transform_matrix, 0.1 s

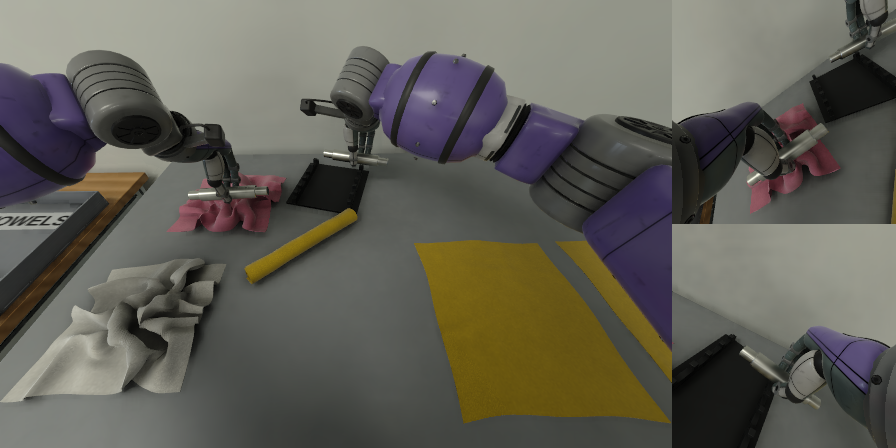R 685 -44 951, 11 -3 -99, 98 -19 12, 19, tips 16 31 124, 21 65 125, 4 64 125, -12 64 122. L 555 204 952, 0 0 -100, -100 -1 0, 19, tips 15 -30 124, 21 -64 125, 3 -64 125, -13 -63 122. Base. Head 0 46. Camera 188 0 1239, 70 0 -72, 0 -100 0
right matrix: 0.187 0.976 0.114 0.685 0.982 -0.185 -0.026 -0.044 -0.004 0.117 -0.993 0.951; gripper: 0.019; thumb: 0.016 0.031 0.124; index: 0.021 0.065 0.125; middle: 0.004 0.064 0.125; ring: -0.012 0.064 0.122
left matrix: 0.007 -1.000 -0.001 0.555 -1.000 -0.007 -0.005 0.204 0.005 0.001 -1.000 0.952; gripper: 0.019; thumb: 0.015 -0.030 0.124; index: 0.021 -0.064 0.125; middle: 0.003 -0.064 0.125; ring: -0.013 -0.063 0.122
base: 0.000 0.000 0.000
head: 0.000 0.800

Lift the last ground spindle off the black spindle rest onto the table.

right matrix: 0.145 0.986 0.080 0.660 0.990 -0.144 -0.013 -0.066 -0.001 0.081 -0.997 0.953; gripper: 0.004; thumb: 0.014 0.058 0.113; index: 0.020 0.050 0.120; middle: 0.005 0.056 0.121; ring: -0.012 0.060 0.121
left matrix: 0.007 -1.000 0.000 0.554 -1.000 -0.007 -0.004 0.204 0.004 0.000 -1.000 0.954; gripper: 0.004; thumb: 0.016 -0.058 0.113; index: 0.020 -0.048 0.120; middle: 0.004 -0.054 0.121; ring: -0.013 -0.060 0.122
head: 0.000 0.798
